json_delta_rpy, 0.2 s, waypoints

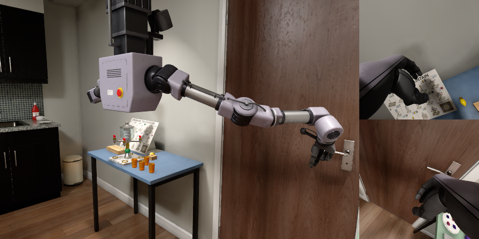R 467 -707 236, 3 26 -96, 100 2 4, 19, tips 14 30 125, 22 64 125, 5 63 125, -11 40 66, -27 38 60. L 523 589 403, 9 -11 -99, -99 -8 -8, 48, tips 15 -15 125, 23 -79 126, 5 -78 125, -11 -40 66, -27 -38 60. Base. Camera -648 -945 557, 72 68 -13, 69 -73 1

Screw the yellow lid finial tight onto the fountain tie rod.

{"right": {"position": {"x": 0.0, "y": 0.1, "z": 0.0}, "thumb": {"thumb_x": 0.1, "thumb_y": 0.1, "thumb_z": 0.0}, "index": {"index_x": 0.5, "index_y": 0.2, "index_z": -0.1}, "middle": {"middle_x": 0.0, "middle_y": -0.1, "middle_z": 0.0}, "ring": {"ring_x": -0.1, "ring_y": 0.0, "ring_z": -0.5}, "little": {"little_x": -0.1, "little_y": 0.0, "little_z": 0.1}}, "left": {"position": {"x": 0.0, "y": -5.7, "z": -15.0}, "rotation": {"roll": -0.4, "pitch": -0.3, "yaw": 3.5}, "thumb": {"thumb_x": 0.1, "thumb_y": -0.1, "thumb_z": 0.0}, "index": {"index_x": 0.2, "index_y": -0.1, "index_z": 0.0}, "middle": {"middle_x": 0.0, "middle_y": -0.6, "middle_z": -0.1}, "ring": {"ring_x": -0.1, "ring_y": 0.0, "ring_z": 0.1}, "little": {"little_x": -0.4, "little_y": -0.4, "little_z": -0.4}}, "base": {"forward": 0.1, "left": 0.1, "turn_left": 0.0}}
